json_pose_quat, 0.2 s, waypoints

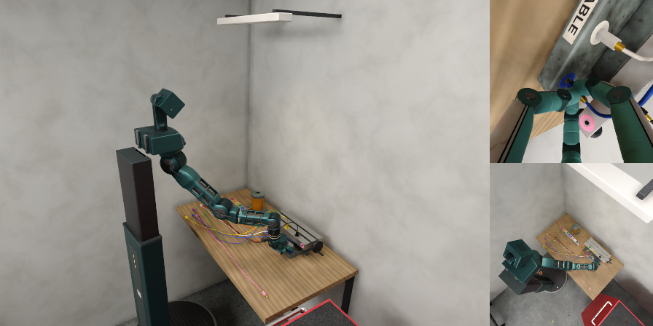R 502 -432 902, 71 -9 -70, 70 -7 71, 0, tips 0 3 144, 9 5 152, -9 5 151. Base. Camera -559 -1319 1940, 59 71 -37, 77 -64 2
{"arm": {"position": [0.502, -0.432, 0.902], "rotation": [0.292, 0.686, 0.617, 0.251], "gripper": 0.000, "thumb": [0.000, 0.003, 0.144], "index": [0.009, 0.005, 0.152], "middle": [-0.009, 0.005, 0.151]}, "base": [0.000, 0.000, 0.000]}

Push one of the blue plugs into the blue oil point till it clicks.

{"arm": {"position": [0.501, -0.432, 0.898], "rotation": [0.288, 0.689, 0.617, 0.249], "gripper": 0.048, "thumb": [0.000, 0.023, 0.127], "index": [-0.033, -0.019, 0.105], "middle": [0.032, -0.019, 0.106]}}
